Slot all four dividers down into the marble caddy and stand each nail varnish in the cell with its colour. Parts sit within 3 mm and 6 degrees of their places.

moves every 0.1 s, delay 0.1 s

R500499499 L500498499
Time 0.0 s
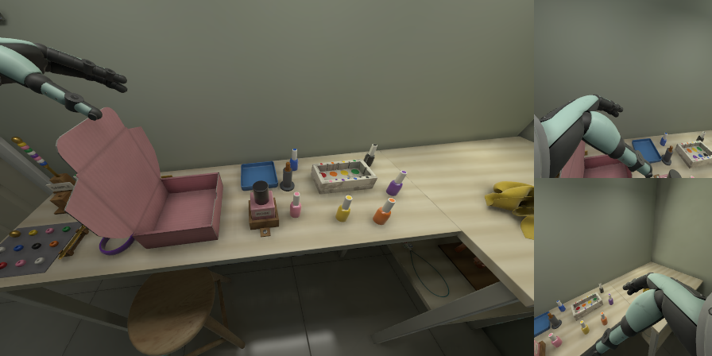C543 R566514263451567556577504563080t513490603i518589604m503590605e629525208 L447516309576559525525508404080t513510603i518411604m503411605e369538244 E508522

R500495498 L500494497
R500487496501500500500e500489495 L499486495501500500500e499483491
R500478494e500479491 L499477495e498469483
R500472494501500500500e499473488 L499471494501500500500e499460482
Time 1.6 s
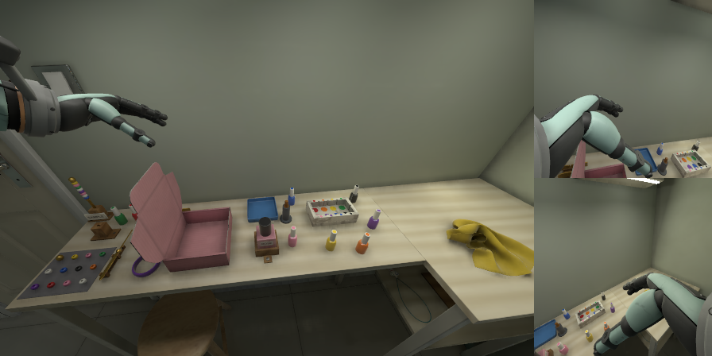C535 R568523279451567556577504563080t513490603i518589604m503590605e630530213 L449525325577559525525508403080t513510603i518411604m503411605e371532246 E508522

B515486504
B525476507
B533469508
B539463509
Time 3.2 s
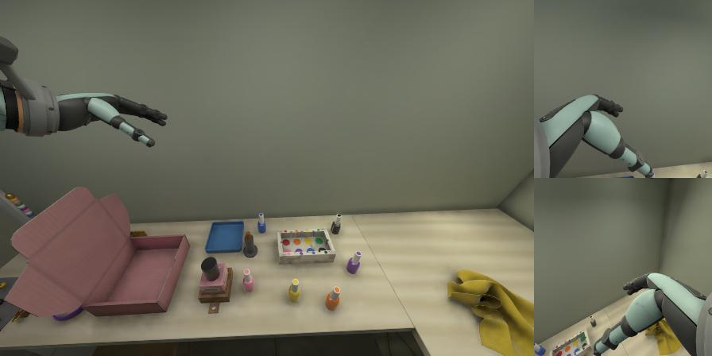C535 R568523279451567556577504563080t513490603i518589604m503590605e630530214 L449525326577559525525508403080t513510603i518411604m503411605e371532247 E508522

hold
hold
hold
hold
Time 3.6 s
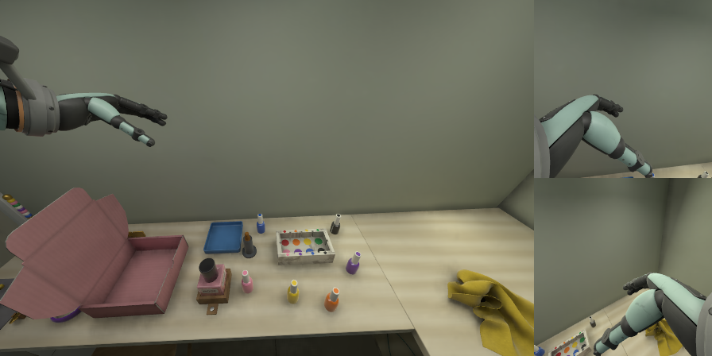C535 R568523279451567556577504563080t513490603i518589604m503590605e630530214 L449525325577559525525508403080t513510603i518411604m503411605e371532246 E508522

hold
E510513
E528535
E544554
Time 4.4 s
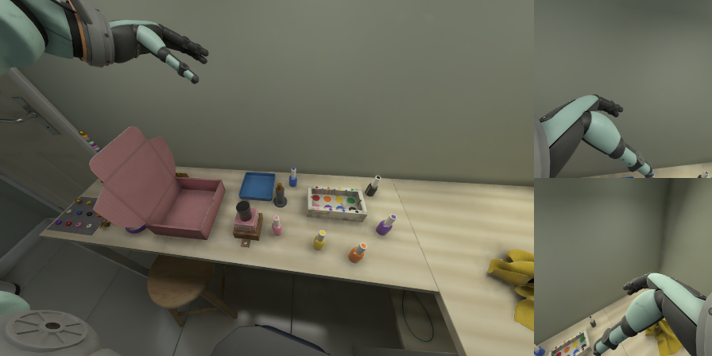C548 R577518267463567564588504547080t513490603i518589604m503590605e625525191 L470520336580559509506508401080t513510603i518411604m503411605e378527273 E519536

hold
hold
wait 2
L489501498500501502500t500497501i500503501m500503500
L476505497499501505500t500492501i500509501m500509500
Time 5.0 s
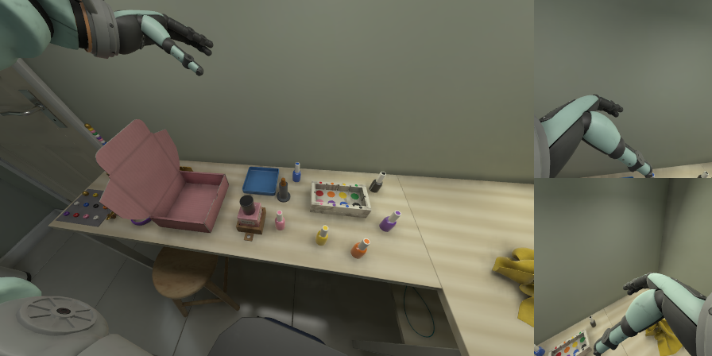C549 R577518267463567565589504546080t513490603i518589604m503590605e625525191 L470520336580560509505508400080t513510603i518411604m503411605e377530275 E519536

L462509498499502508500t500488501i500511501m500512500
L452512499499503511500t500488500i500512500m500512500
L449513502499504513500t500489500i500510500m500512500
L449513505499504513500t500489500i500511500m500512500
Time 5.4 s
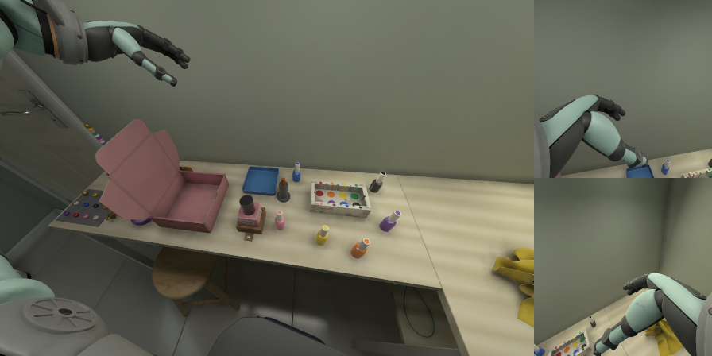C549 R577518267463567565588504546080t513490603i518589604m503590605e625525190 L455524336573568506501508400063t513499605i518423606m503422605e375544277 E519536

L450514510499503513500t500487500i500511500m500512500
L451515515498503514500t500488500i500511500m500512500
L453514519499504515500t500490500i500512500m500512500
L455514523500504514500t500490500i500506500m500508500e502496504
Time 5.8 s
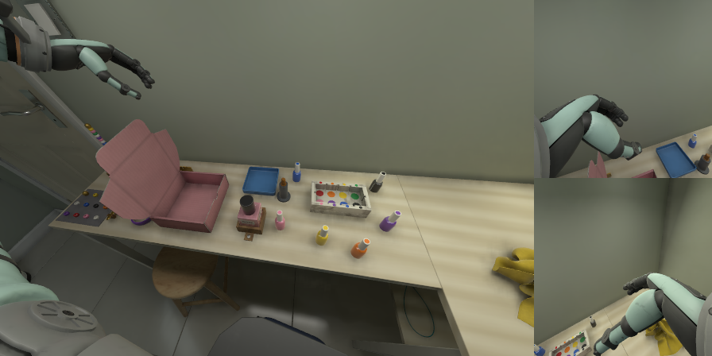C549 R577518267463567565588504546080t513490603i518589604m503590605e625525191 L430532342557582500494505400032t513483605i518438606m503439605e374550275 E519536

L457515528500503514500t500497500i500507500m500505500e504494507
L460515531500503514500t500496500m500503500e505490508
L466518530500503512500t500497499i500504499e506490510
L473525528500502510500t501488496i500508497m500505498e507500512
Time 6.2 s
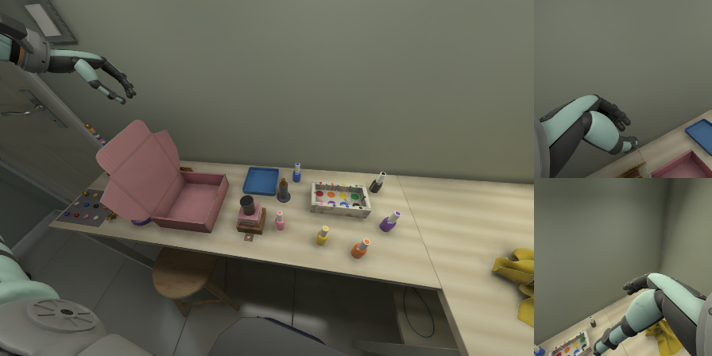C549 R577518267463567565589504546080t513490603i518589604m503590605e625525191 L411540354541591496487502401018t513477605i518446606m504446605e376548279 E519536

L481535522501501508500t500498500i500501500m500501500
L487546515501501506500t500494498i500504499m500502499
L490551512501500505500t501490497i499507498m500503499
L491551511501500504500t500503501i500497500m500499500
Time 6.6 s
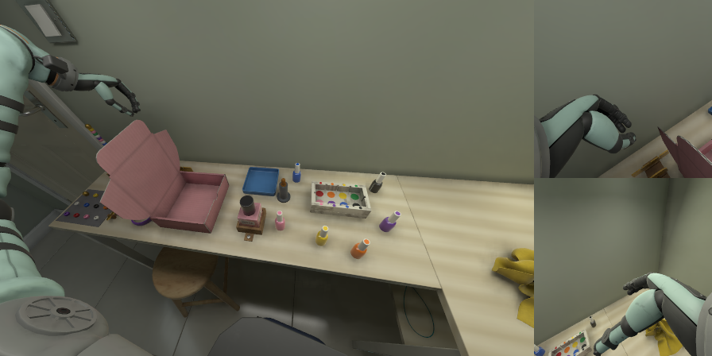C549 R577518267463567565589504546080t513490603i518589604m503590605e625525191 L403558363531595496484501401007t513470603i518451604m504449605e378558281 E519536

L492552510500501504500m500498501
L494551509500501503500i501494502e509533502
L496550506e509534500
L499548503501500501500e508532496
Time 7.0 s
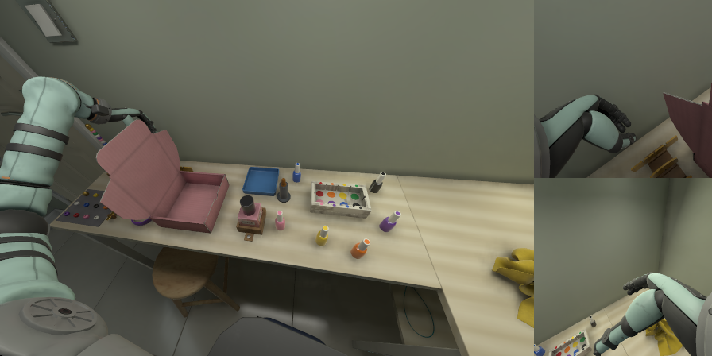C549 R577518267463567565589504546080t513490603i518589604m503590605e625525191 L400582368527596495483500401013t513473604i518448605m503448605e381572281 E519536

L499542500e507526495
L500532499500500501500e507519496
L500522499
L500514499
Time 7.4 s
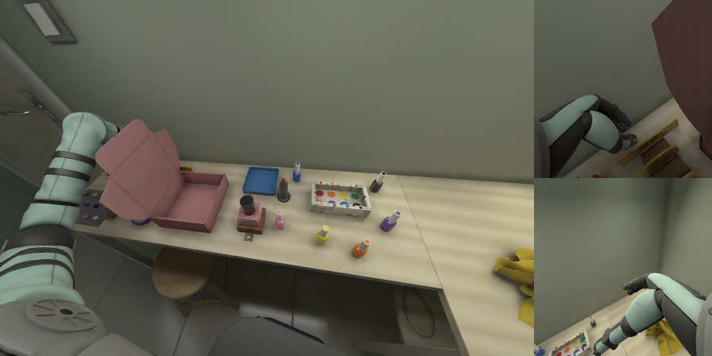C549 R577518267463567565589504546080t513490603i518589604m503590605e625525190 L399600369526596496483500401014t513474604i518448605m503448605e383581279 E519536

L500506499
hold
hold
hold
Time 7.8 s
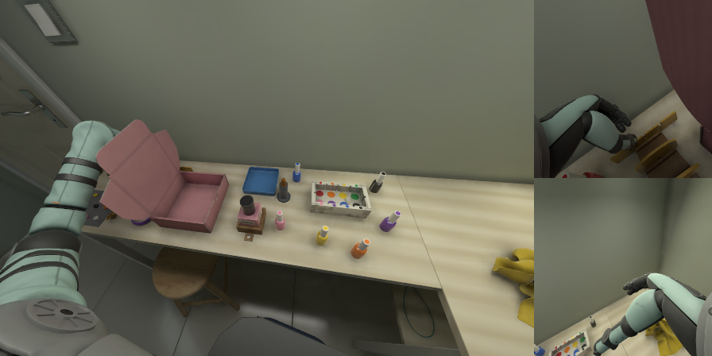C549 R577518267463567565589504546080t513490603i518589604m503590605e625525191 L399603369526597496483500401014t513474604i518448605m503448605e384582278 E519536

hold
hold
L501496499
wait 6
L501505497
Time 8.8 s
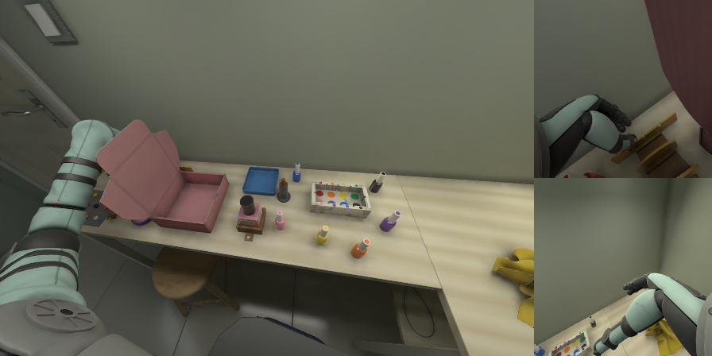C549 R577518267463567565589504546080t513490603i518589604m503590605e625525190 L399602369526597496483500401014t513474604i518448605m503448605e383582279 E519536

L502512496
L502515497
L501514498
L500511498
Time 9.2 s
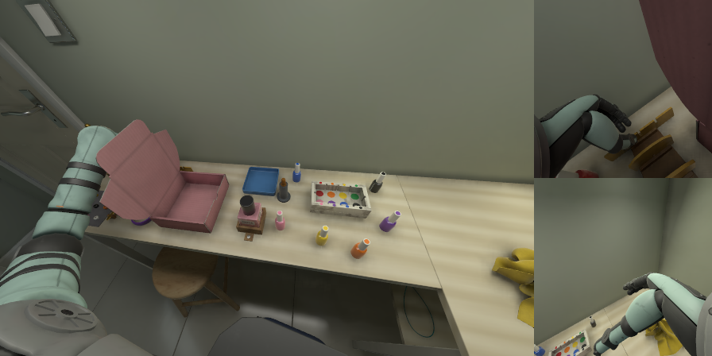C549 R577518267463567565589504546080t513490603i518589604m503590605e625525191 L400608368526597496483500401014t513474604i518448605m503448605e384585277 E519536

L500507498
L501503499
hold
L500498499
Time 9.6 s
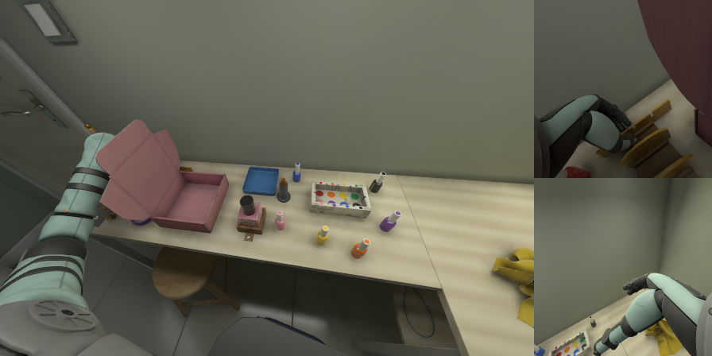C549 R577518267463567565589504546080t513490603i518589604m503590605e625525191 L400611368526597496483500401014t513474604i518448605m503448605e385587276 E519536

hold
Lt500497500i500503500m500503500
Lt500495500i500505500m500505500
Li500505500m500505500
Lt500496500i500506500m500505500
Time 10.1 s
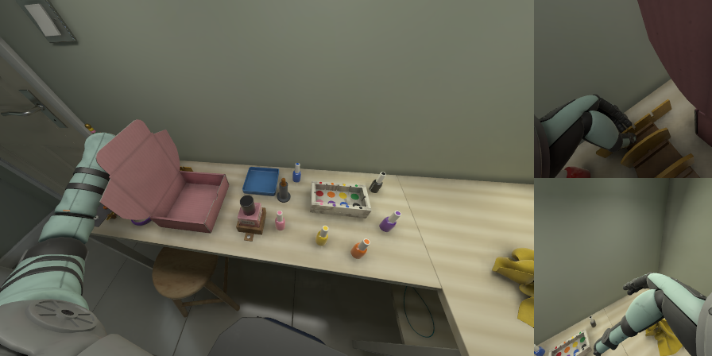C549 R577518267463567565589504546080t513490603i518589604m503590605e625525190 L400611368526597496483500401006t513470604i518452606m504452605e385587276 E519536

Lt500496500i500506500m500505500
Lt500496500i500505500m500505500
Lt500499500i499503499m500501500
Lt500495498i499504498m500501499
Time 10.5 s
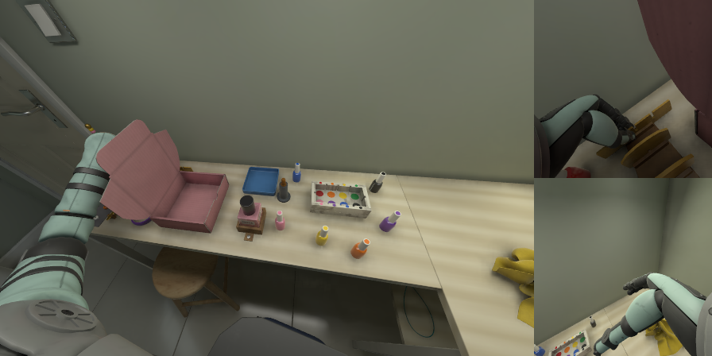C549 R577518267463567565589504546080t513490603i518589604m503590605e625525191 L400611368526597496483500401000t513469605i518456606m503456606e385587276 E519536

hold
Lt500493498i500501499
Lt500494498
hold
Le491488497
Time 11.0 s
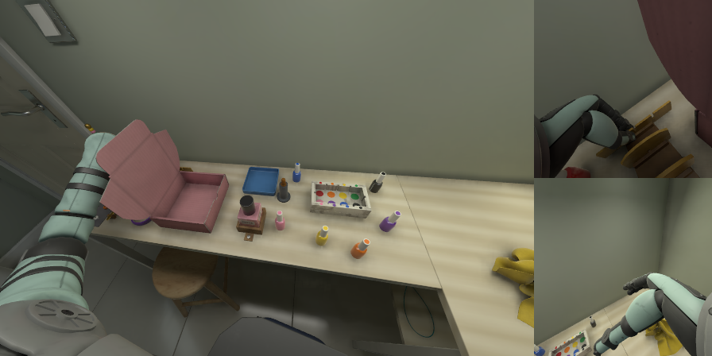C549 R577518267463567565589504546080t513490603i518589604m503590605e625525190 L400611368526597496483500401000t513469605i518458605m503456605e385587276 E519536

Le482473495
L500498499501500500500e480465495
Le484463498
Le488462500
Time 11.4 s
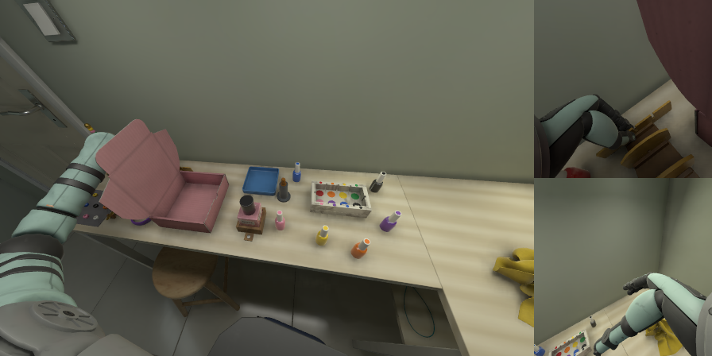C549 R577517267463567565589504546080t513490603i518589604m503590605e625525190 L400611368525597496483500401000t513469605i518458605m503456605e377572274 E519536

Le493469503
hold
L500498498500500500500
hold
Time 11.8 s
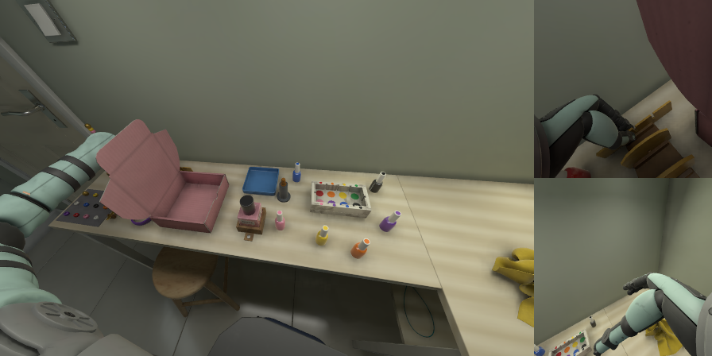C549 R577518267463567565589504546080t513490603i518589604m503590605e625525191 L400611368525597496483500401000t513469605i518458605m503456605e375564274 E519536

L500498499
hold
L500492499
L500482499
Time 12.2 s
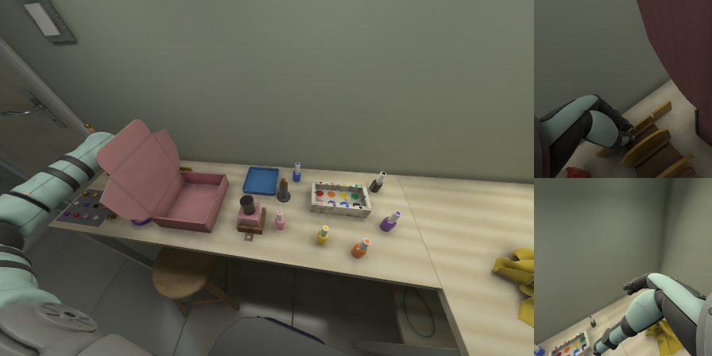C549 R577518267463567565589504546080t513490603i518589604m503590605e625525190 L400611368525597496483500401000t513469605i518458605m503456605e375564274 E519536

L500474498
L501468498
L501459499
L500451499
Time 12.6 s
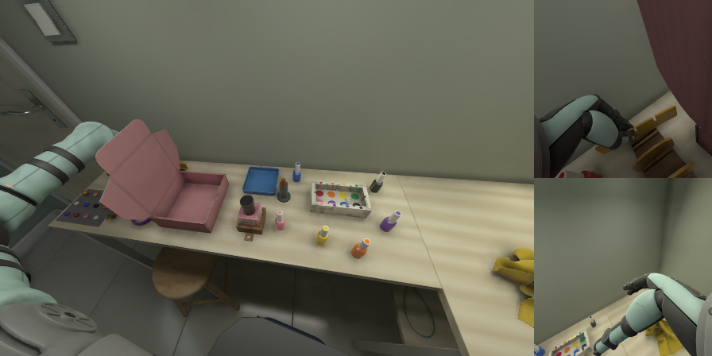C549 R577518267463567565589504546080t513490603i518589604m503590605e625525190 L400599368525597496483501401000t512469605i518458605m503455605e374555274 E519536

L500446499t502494498i500500499
L500445498
L500445498
L501444498
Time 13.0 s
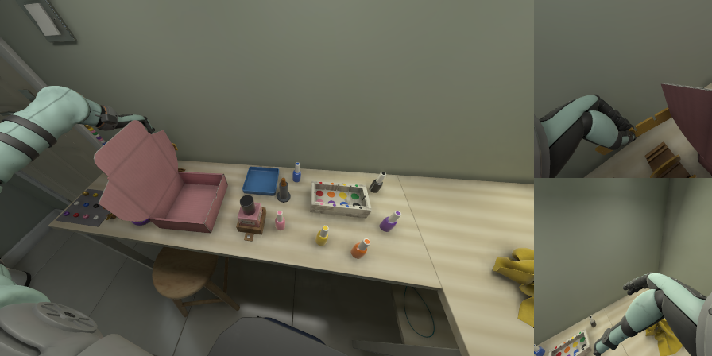C549 R577518267463567565589504546080t513490603i518589604m503590605e625525190 L400579368525597496483500401000t513469604i518458605m503455605e374546275 E519536

L501445498
L500445498
L500445498
L502445498
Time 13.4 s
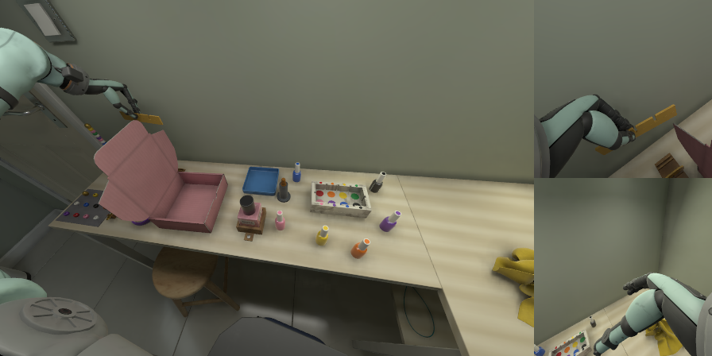C549 R577518267463567565589504546080t513490603i518589604m503590605e625525190 L400555368525597496483500401000t513469604i518458605m503455605e377534277 E519536

L505445497
L508445497
L512447496
L517450494
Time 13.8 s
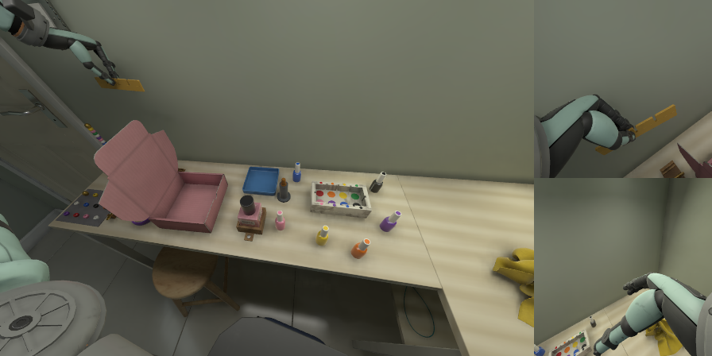C549 R577518267463567565589504546080t513490603i518589604m503590605e625525190 L402529367526597496483500401000t513469604i518458605m503455605e386530290 E519536

L516459493
L512471494
L507484496
L502494498
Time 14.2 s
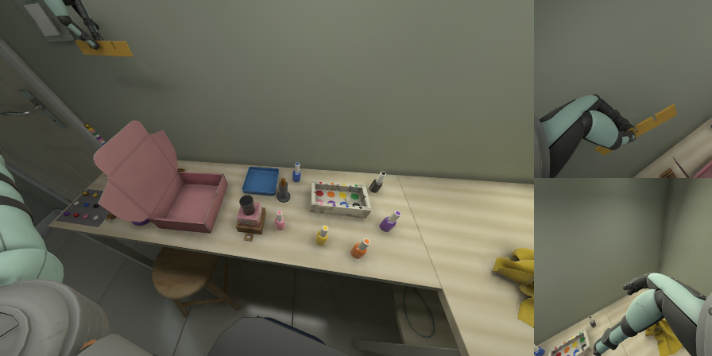C549 R577518267463567565589504546080t513490603i518589604m503590605e625525190 L408514366525597496483500401000t513469604i518458605m503455605e392525295 E519536

hold
hold
hold
hold
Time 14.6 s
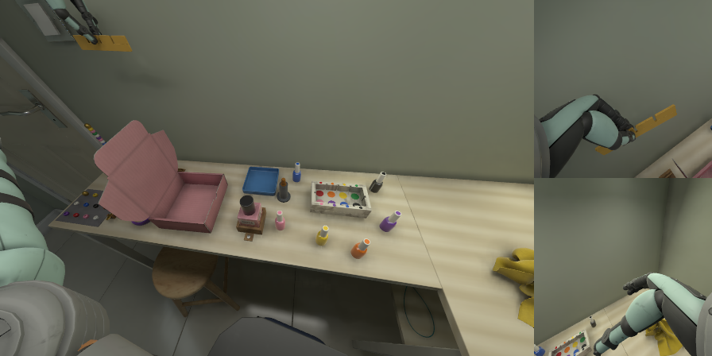C549 R577518267463567565589504546080t513490603i518589604m503590605e625525190 L408514366525597496483500401000t513469604i518458605m503455605e393525295 E519536

hold
hold
L500499498
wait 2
L509491496
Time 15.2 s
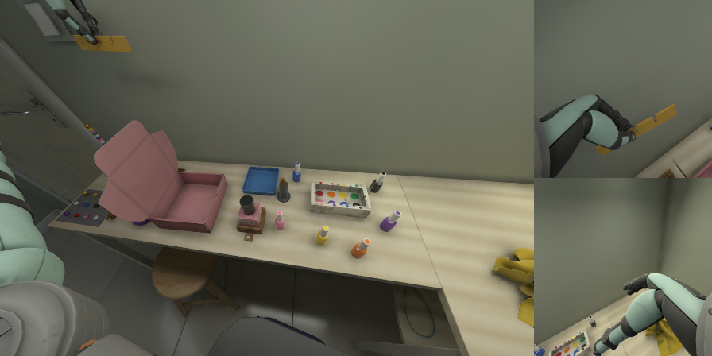C549 R577518267463567565589504546080t513490603i518589604m503590605e625525190 L408514365525597496483500401000t513469604i518458605m503455605e392525294 E519536

L518483493i500500499m500502498
L530478489
L541478487
L547485485
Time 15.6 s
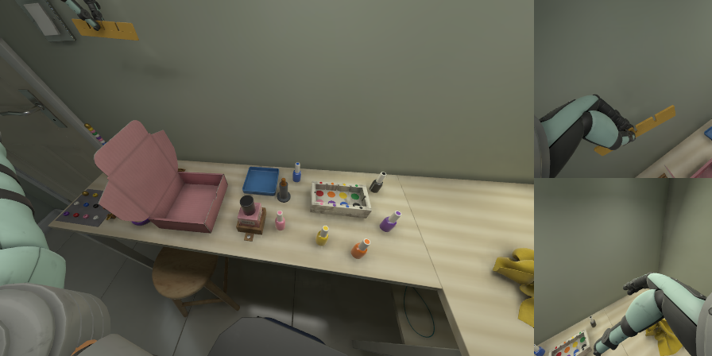C549 R577518267463567565589504546080t513490603i518589604m503590605e625525190 L420506362525597496483500401000t513469604i518458605m503456604e396521296 E519536

L550493484
L550502483500500499500
L549510484
L548515484
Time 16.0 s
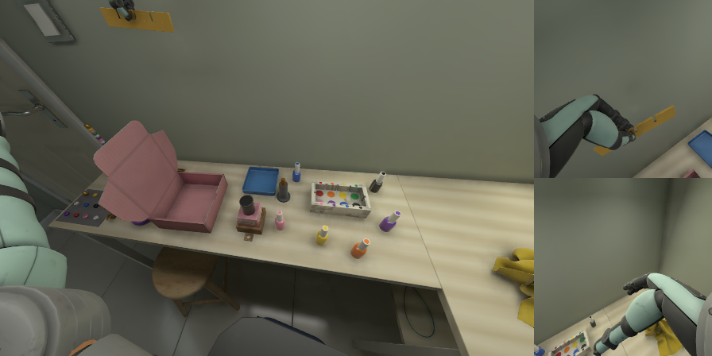C549 R577518267463567565589504546080t513490603i518589604m503590605e625525190 L442507355525597497484501401000t513469604i518458605m503456604e397521297 E519536

L548517485
L548518485m500501500e511507512
L548519485499500499500
L547519485
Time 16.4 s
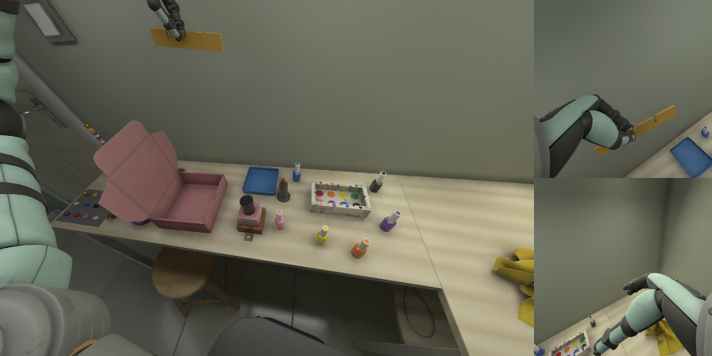C549 R577518267463567565589504546080t513490603i518589604m503590605e625525190 L464516349525597496484500401000t513469604i518458606m503455605e401523301 E519536

L547519484
L547518484
L547518485
L546519485e529505517
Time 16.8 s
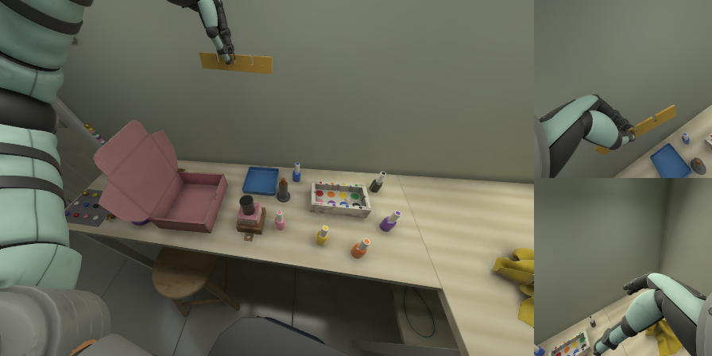C549 R577518267463567565589504546080t513490603i518589604m503590605e625525190 L485525343525597496484500401000t513469604i518458606m503455605e409524307 E519536

L547518485
L547518485
L546518485
L546518484
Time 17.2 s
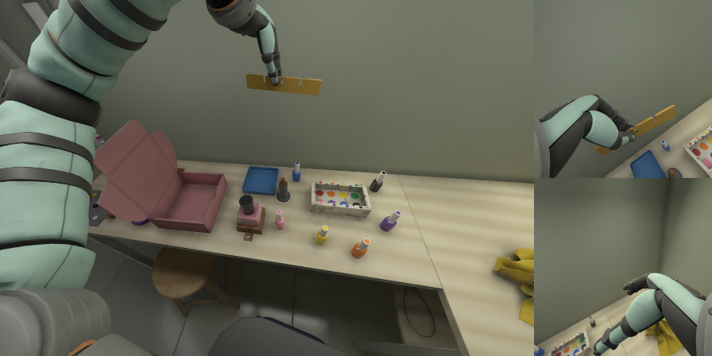C549 R577517267463567565589504546080t513490603i518589604m503590605e625525190 L506533337525597496484500401000t513469604i518458606m503455605e424524313 E519536

L546519484e541506510
L544522486e541511509
L541527487
L535534489
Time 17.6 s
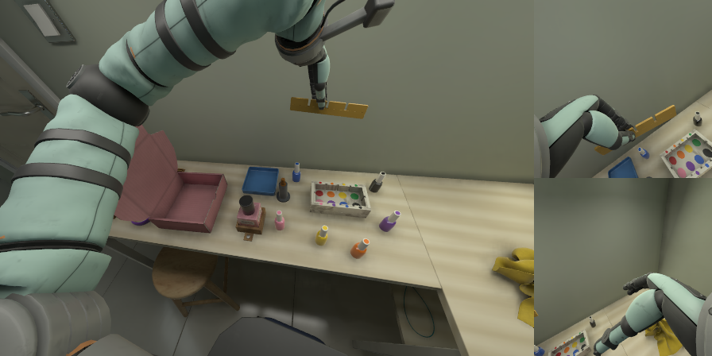C549 R577518267463567565589504546080t513490603i518589604m503590605e624525190 L526544331525597496484500401000t513469604i518457606m503455605e441527317 E519536

L528539490
L522544491
L518547493e517534503
L513549495e512537502
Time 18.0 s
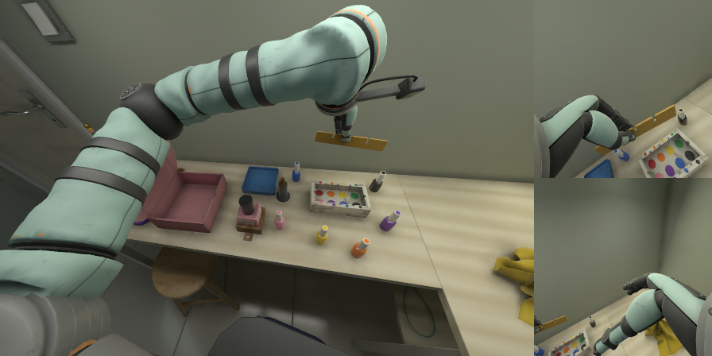C549 R577518267463567565589504546080t513490603i518589604m503590605e624525190 L538564328525597496484500401000t513469604i518457606m503455605e450538319 E519536

L508551497e507537501
L503550498
L501547499
L499539499
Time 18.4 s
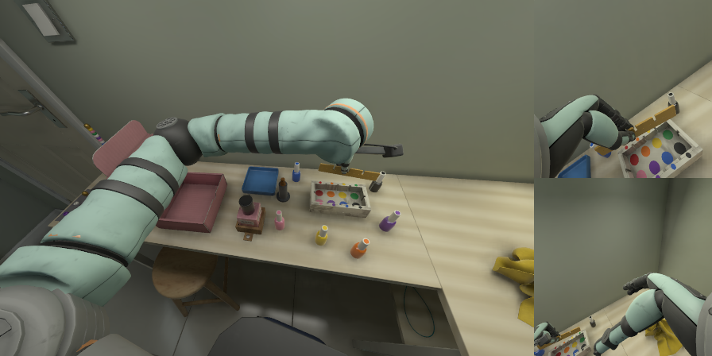C549 R577518267463567565589504546080t513490603i518589604m503590605e624525190 L540584327526597496484500401000t513469604i518457606m503455605e452550319 E519536

L498531498
L498521499
L499513499
L499505500
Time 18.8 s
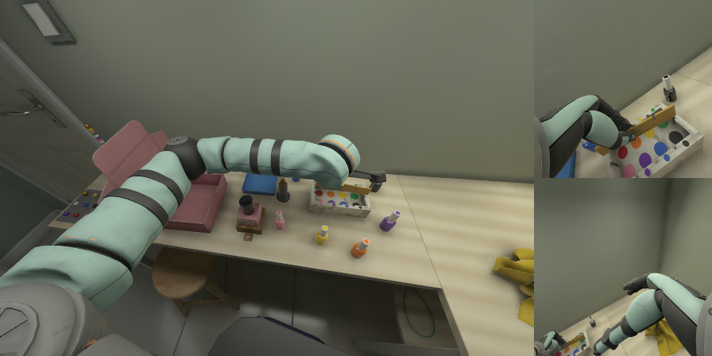C549 R577518267463567565589504546080t513490603i518589604m503590605e625525190 L540597327526597496484500401000t513469604i518457606m503455605e451560318 E519536

hold
hold
L499499499
hold
hold
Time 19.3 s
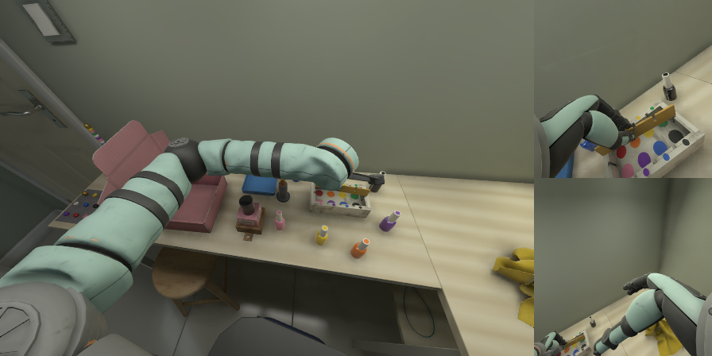C549 R577518267463567565589504546080t513490603i518589604m503590605e625525190 L540598327526597496484500401000t513469604i518457606m503455605e451561318 E519536

hold
hold
L498498500
L497498500
hold
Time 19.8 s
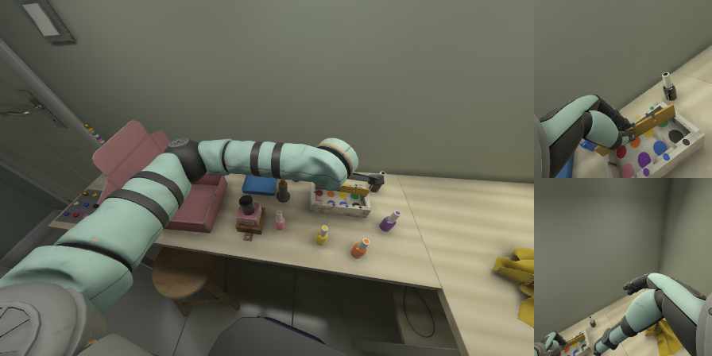C549 R577518267463567565589504546080t513490603i518589604m503590605e625525190 L540598327526597496484500401000t513469604i518457606m503455605e451561318 E519536

hold
hold
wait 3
L498499498502498499500
L498500497503497498500
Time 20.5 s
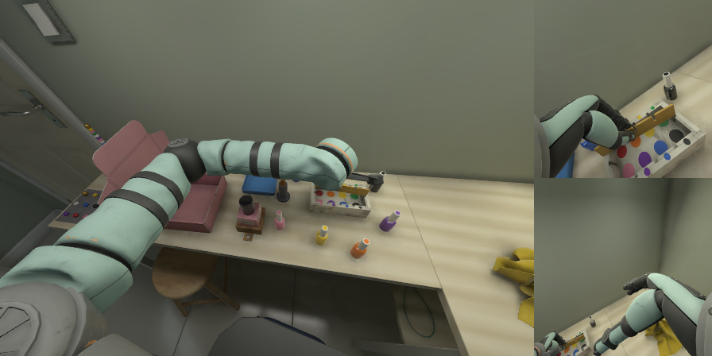C549 R577518267463567565589504546080t513490603i518589604m503590605e625525190 L540598327526597496484500401000t513468604i518457606m503455605e451561318 E519536

L497500496503497498500
L497500497504496498500
L498500497503497498500
L498500498502498499500
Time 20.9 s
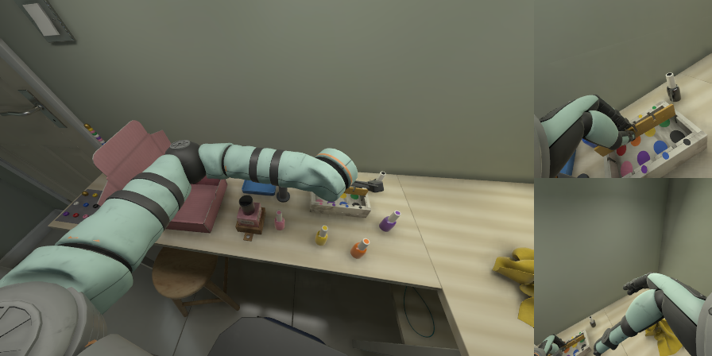C549 R577518267463567565589504546080t513490603i518589604m503590605e625525190 L539599326529596503490506401000t513468604i518457606m503455605e451562318 E519536

L498501498
L499501499
L499501499
L499501499
